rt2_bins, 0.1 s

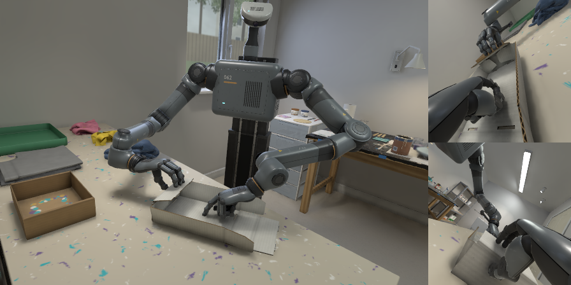R 506 -97 75, -1 70 -72, -3 71 70, 45, tips 17 17 124, 26 77 124, 6 79 124, -15 77 121. L 502 89 0, 9 -15 -98, -47 86 -18, 0, tips 35 -77 94, 29 -110 121, 6 -40 65, -13 -38 60. Base. Camera 1172 296 482, -89 -34 -31, -38 92 7

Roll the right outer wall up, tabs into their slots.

0 128 128 128 131 128 128 181 128 128 128 128 128 128 128 128 128 128 128 128 128 128 128 128 128 128 255 128 128 128 128 128 128 128 128 128 128 128 128 128 128 128
